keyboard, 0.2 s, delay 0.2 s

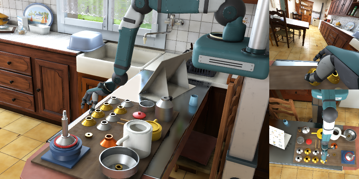R -199 645 1241, -35 88 -31, -66 0 75, 36, tips 15 12 124, 15 82 126, 6 44 74. Camera 750, 2 39 92, 100 -6 0

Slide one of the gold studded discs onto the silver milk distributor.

> d1 f8 w5 x1
